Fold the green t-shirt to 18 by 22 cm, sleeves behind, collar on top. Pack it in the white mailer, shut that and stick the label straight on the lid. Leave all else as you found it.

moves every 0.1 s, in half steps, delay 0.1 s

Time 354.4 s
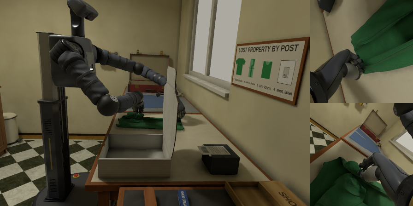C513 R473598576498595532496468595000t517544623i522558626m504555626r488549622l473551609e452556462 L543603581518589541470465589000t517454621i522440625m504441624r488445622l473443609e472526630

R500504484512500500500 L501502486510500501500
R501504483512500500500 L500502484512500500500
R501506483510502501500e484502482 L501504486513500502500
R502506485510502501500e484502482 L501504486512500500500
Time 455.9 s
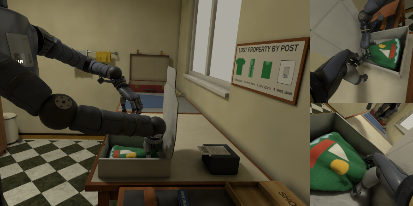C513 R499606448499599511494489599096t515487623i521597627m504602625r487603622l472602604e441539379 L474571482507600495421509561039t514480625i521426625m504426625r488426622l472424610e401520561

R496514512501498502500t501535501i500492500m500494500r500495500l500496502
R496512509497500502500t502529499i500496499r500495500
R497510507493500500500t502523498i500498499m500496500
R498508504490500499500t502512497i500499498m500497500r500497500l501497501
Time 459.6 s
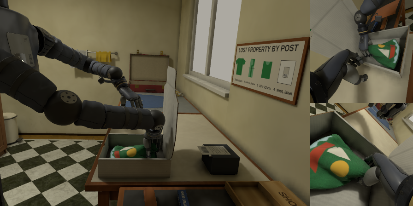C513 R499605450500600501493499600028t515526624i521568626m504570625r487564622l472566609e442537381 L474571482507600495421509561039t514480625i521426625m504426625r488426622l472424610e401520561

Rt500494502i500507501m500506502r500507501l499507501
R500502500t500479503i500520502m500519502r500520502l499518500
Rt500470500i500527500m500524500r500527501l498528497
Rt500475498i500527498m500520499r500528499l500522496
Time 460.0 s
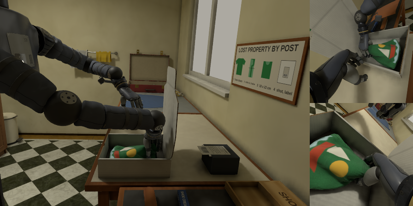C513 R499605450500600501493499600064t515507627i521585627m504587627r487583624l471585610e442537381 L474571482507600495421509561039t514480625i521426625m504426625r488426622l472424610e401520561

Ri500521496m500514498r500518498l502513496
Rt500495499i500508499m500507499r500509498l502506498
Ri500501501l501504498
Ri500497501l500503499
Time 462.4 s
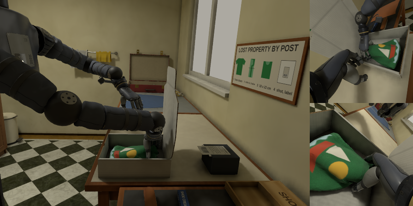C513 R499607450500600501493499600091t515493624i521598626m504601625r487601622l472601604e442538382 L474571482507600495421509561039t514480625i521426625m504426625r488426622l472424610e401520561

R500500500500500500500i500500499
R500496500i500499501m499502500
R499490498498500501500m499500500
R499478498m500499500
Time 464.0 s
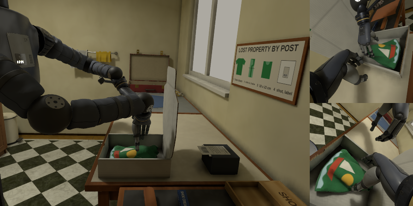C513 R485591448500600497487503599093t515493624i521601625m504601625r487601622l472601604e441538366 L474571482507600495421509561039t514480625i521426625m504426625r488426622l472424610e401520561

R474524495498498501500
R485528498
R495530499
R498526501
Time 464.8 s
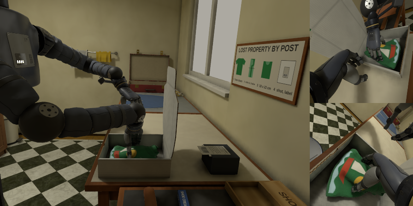C513 R479601447500600495485505599093t515493624i521601625m504601625r487601622l472601604e438542364 L474572482507600495421509561039t514480625i521426625m504426625r488426622l472424610e401520561

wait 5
R499500498504500500500
R499500498507500500500
R499502498507500500500
R500502500506500499500
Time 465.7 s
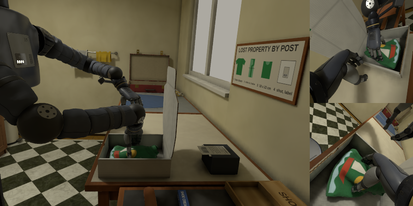C513 R479601447500600498485502599093t515493624i521601625m504601625r487601622l472601604e437542363 L474572482507600495421509561039t514480625i521426625m504426625r488426622l472424610e401520561

R500504500504500500500
R500506500504500500500
R500508500
R500508500
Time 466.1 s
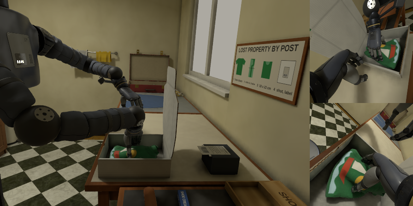C513 R479602447500600502485498599093t515493624i521601625m504601625r487601622l472601604e436544363 L474572482507600495421509561039t514480625i521426625m504426625r488426622l472424610e401520561

R500508500
R500510500
R498512501
R498510501
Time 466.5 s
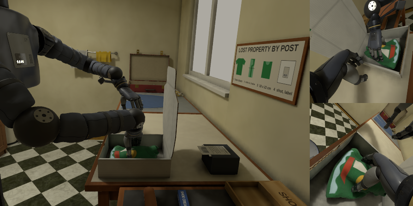C513 R479603447500600502485498599093t515493624i521601625m504601625r487601622l472601604e435544363 L474571482507600495421509561039t514480625i521426625m504426625r488426622l472424610e401520561

hold
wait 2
Rt501500500i501500500m500499500
R499506498
hold
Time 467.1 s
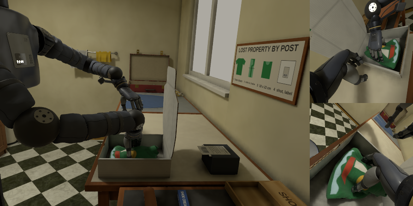C513 R479604447501600503485498599093t515493624i521600626m504601625r487601622l472601604e435544363 L474571482507600495421509561039t514480625i521426625m504426625r488426622l472424610e401520561

R499506498
R499508498
hold
hold
R499508498m499500500
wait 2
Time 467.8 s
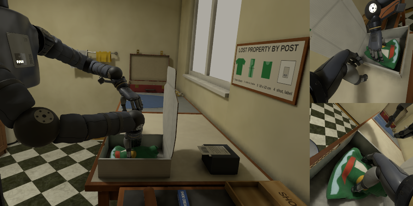C513 R479605448501600502485498599093t515492624i521600626m504601625r487601622l472601604e435545364 L474571482507600495421509561039t514480625i521426625m504426625r488426622l472424610e401520561

hold
Rt500501501
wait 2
Rt500501500
Rt500501500m501500500
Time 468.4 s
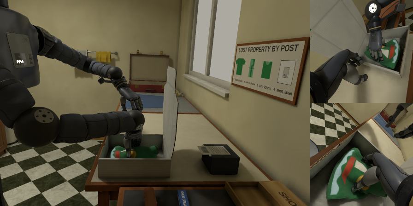C513 R479605448501600502485498599092t515493625i521600626m503601625r487601622l472601604e435545364 L474571482507600495421509561039t514480625i521426625m504426625r488426622l472424610e401520561

hold
Ri500501500m500500501
hold
hold
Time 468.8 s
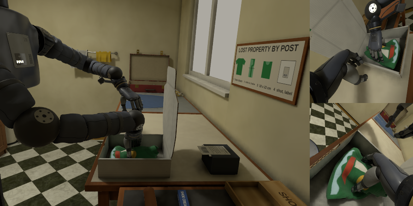C513 R479605448501600502485498599093t515493624i521601626m504601626r487601622l472601604e435545364 L474571482507600495421509561039t514480625i521426625m504426625r488426622l472424610e401520561

Ri500500499
Rt501500500i500502499m500502500r500502500l500501499
R498510497499502503500t500499500i500503499
Rt500498500i500504500m500504500r500503500l500502499
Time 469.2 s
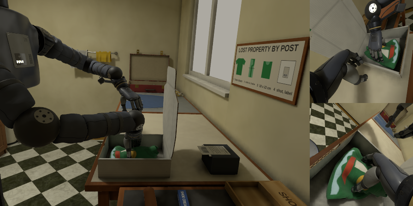C513 R479605448500600502486498599095t515492624i521602625m504602626r487603622l472601604e435545364 L474571482507600495421509561039t514480625i521426625m504426625r488426622l472424610e401520561

Rm500504499l501500500
R499510494t501496499i500503499m500505499r500502500l500501500
R498510492500502500500l500502499
Rt502494498i500505498m501504499r500503500l499503498
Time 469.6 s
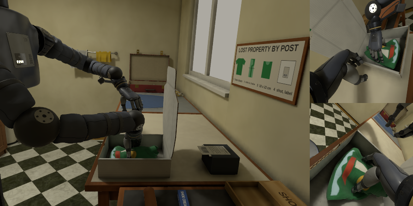C513 R479605447500600502486498599096t514491624i521605625m504606625r487605622l472603603e435545364 L474571482507600495421509561039t514480625i521426625m504426625r488426622l472424610e401520561

R497510495t502495498l500502499
R497512495t502494498i501505498m500504499r500503499l500503498
R497510495499502503500t502495498i501505498l500503498
R497510495t502495498i501506497m500503499r500502498l500504497
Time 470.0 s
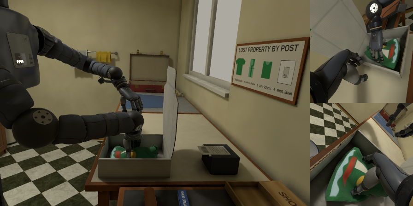C513 R478606447500600502487498599096t514485622i521607624m504610624r487608621l472605602e435545363 L474571482507600495421509561039t514480625i521426625m504426625r488426622l472424610e401520561

R497510495i501505497l500502498
R497508495t503498498i501504497
Rt503499499i501504497
Ri501504496l499504498
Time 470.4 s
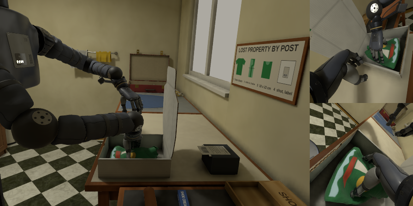C513 R478606447500600502488498599096t515482620i521609623m504612623r487610619l473604602e434545363 L474571482507600495421509561039t514480625i521426625m504426625r488426622l472424610e401520561

Ri501499499m500498500r500499501l499502499
Rt500511503i500486505m500491502r500491502l499496502
Rt500524505i499479507m500488503
Rt500527505i499479506m500488503l500496502
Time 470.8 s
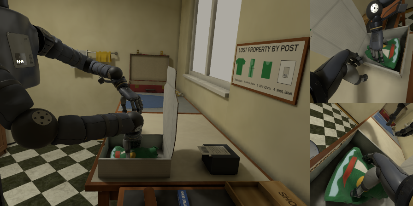C513 R478606447500600502488498599096t516485621i521606624m504608624r487605621l472602603e434545363 L474571482507600495421509561039t514480625i521426625m504426625r488426622l472424610e401520561

Rt500519504m500492502r500495501l500497502
Rt500508502i500492501m500497500r500495500l500497502
Rt500499501i500497500m500501500l500497502
Rt500496499i500500499r500497500
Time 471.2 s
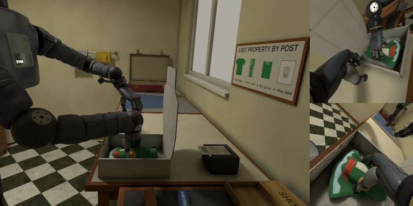C513 R478605447500600502488498599084t515498625i520594627m504599626r487597621l472598606e435545363 L474571482507600495421509561039t514480625i521426625m504426625r488426622l472424610e401520561

Rt500501502i500494499m500495500r500493500l500494502
Rt500500501m500495499r500492500l500493503
hold
Rt500499500m500498500r500496500
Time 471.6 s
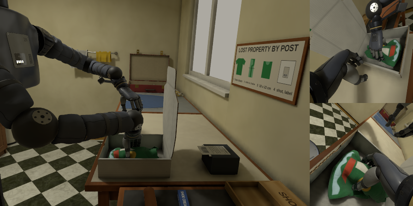C513 R478605447500600501488499599081t515497625i520591626m504595625r487590621l472592608e435545363 L474571482507600495421509561039t514480625i521426625m504426625r488426622l472424610e401520561

Rt500498500i501499500l501498500
hold
Rt500497500
hold
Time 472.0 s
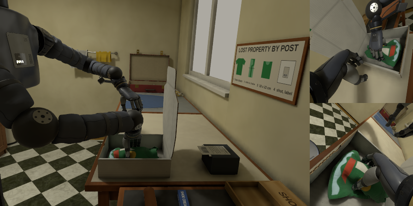C513 R478605447500600501488499599080t515497626i521591626m504594626r487587621l473589609e435545363 L474571482507600495421509561039t514480625i521426625m504426625r488426622l472424610e401520561

Rt500497499
hold
hold
Rr500499500
hold
Rl500499501
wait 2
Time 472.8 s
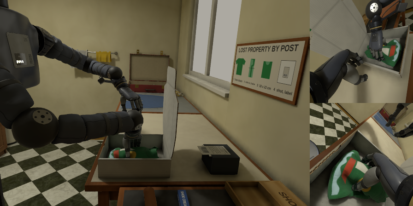C513 R478605447500600501488499599081t515496625i521591626m504594626r487587621l473589609e435545363 L474571482507600495421509561039t514480625i521426625m504426625r488426622l472424610e401520561

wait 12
Ri500499500m500501500r500501500l499502499
R499514491501502502500t500494498i500505499m500505499r500508500l499507497
Rt500496499i500508500m500506499r500510500l500509496
R499516491t500489497i500518497m500515498r500520498l500518491
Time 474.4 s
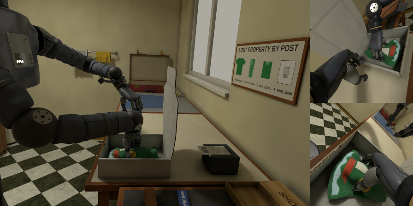C513 R478605447500600501489499599085t515495624i521594625m504597625r487592622l473590609e434545363 L474571482507600495421509561039t514480625i521426625m504426625r488426622l472424610e401520561

R499516491t501497500i500507500m500505500r500509500l500507497
R499516491t501490497i500510497m500509499r500512498l499513493
R499516491501502502500t502494498i500502499m500503500r500504500l499508496
Rt502489495i500505497m500506498r500507498l499511493
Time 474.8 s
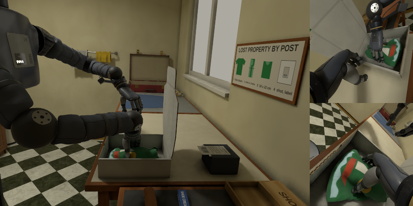C513 R478606447500600501489499599096t514490623i521606624m504606624r487606621l473600605e434545363 L474571482507600495421509561039t514480625i521426625m504426625r488426622l472424610e401520561

R499514491t502489494i500504497m500505497r500505497l500505497
R499514491t502491494l500504497
R499512494t504495496i500504498m500503498r500503498l500503498
Rt501497498i500503498m500503498r500503498l499503497
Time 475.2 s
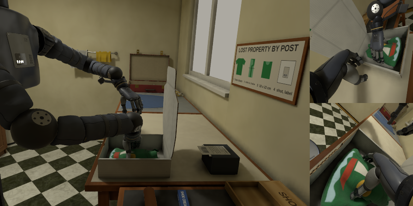C513 R477607446499600500489500599096t515476616i521612620m504614621r487614617l473610599e434546362 L474571482507600495421509561039t514480625i521426625m504426625r488426622l472424610e401520561

R500508496t502499500i500504498m500504498r500504498l499504497
R500508496t502500500i500503498m500503498l500504497
R499508494t500499499i500504497m500503497r500503498
R499510494t500499499m500502498l500503497
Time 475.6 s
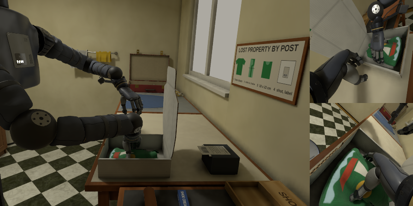C513 R477608446499600501489499599096t516474615i521616618m504617619r487618616l472613596e434546363 L474571482507600495421509561039t514480625i521426625m504426625r488426622l472424610e401520561

R500510496502502499500t500497499i500503498m500503498r501503497l499504496
R500510496
R499510494t500496498i500503498m500504498r500504497
R500510493t500497498m500503498l499504496
